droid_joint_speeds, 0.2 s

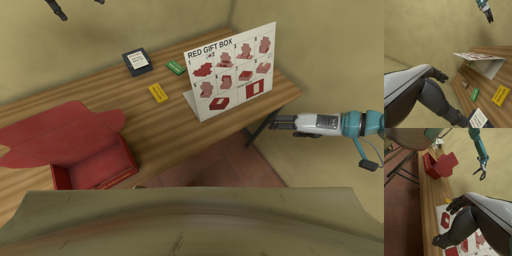R joints 95 97 -122 127 -57 25 94, 331 -292 196, 33 15 -93, 24 94 23, 70, tips 15 4 124, 21 89 126, 4 89 125. L joints 117 54 -112 72 143 -51 -73, 598 292 411, 34 -12 -93, -32 92 -24, 96, tips 15 10 123, 21 -103 125, 4 -104 126. Torso joints 377. Base. Head -1 62. Camera 110 0 634, 47 -1 -89, -1 -100 0

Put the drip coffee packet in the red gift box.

[0.00, 0.01, 0.00, 0.01, 0.00, 0.00, -0.01, 0.27, 0.000, 0.000, 0.000, 0.000, 0.000, 0.000, 0.000, 0.000, 0.000, 0.01, 0.01, 0.00, 0.02, -0.01, 0.01, 0.01, 0.00, 0.000, 0.000, 0.000, 0.000, 0.000, 0.000, 0.000, 0.000, 0.000, 0.000, 0.246, -0.184, -0.61, 0.00, 0.00]
